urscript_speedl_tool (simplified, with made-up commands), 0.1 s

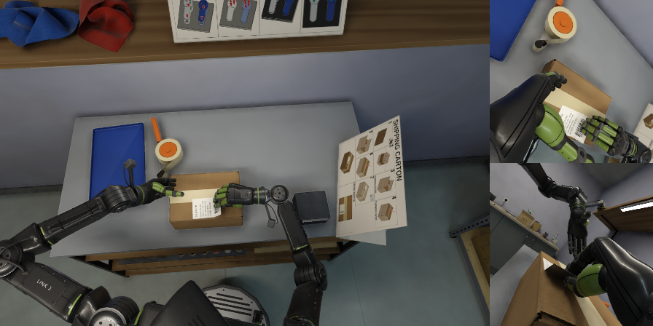R -88 1101 372, -77 64 -2, -63 -77 -2, 0, tips 15 39 124, 21 51 126, 4 52 125, -13 51 122, -28 49 109. L -215 1008 400, 92 39 9, 36 -72 -59, 96, tips 15 26 115, 21 -120 115, 4 -121 116, -12 -121 113, -28 -116 93. Base. Camera 1237, 1 90 44, 100 -1 0

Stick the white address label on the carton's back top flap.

right: speedl(in_tool([-0.001, 0.000, 0.015, 0.80, 0.00, -0.01]), a=5)
right: rq_move(243)
right: set_thumb([0.000, -0.025, 0.001])
right: set_index([0.000, 0.060, 0.020])
right: set_middle([0.000, 0.021, 0.009])
right: set_ring([-0.001, 0.023, 0.002])
right: set_little([0.000, 0.021, 0.000])
left: speedl(in_tool([0.000, 0.000, 0.000, 0.00, 0.00, 0.00]), a=5)
left: rq_move(0)
left: set_thumb([0.000, 0.000, 0.000])
left: set_index([0.000, 0.000, 0.000])
left: set_middle([0.000, 0.000, 0.000])
left: set_ring([0.000, 0.000, 0.000])
left: set_little([0.000, 0.000, 0.000])
set_base([0.000, 0.000, 0.00])
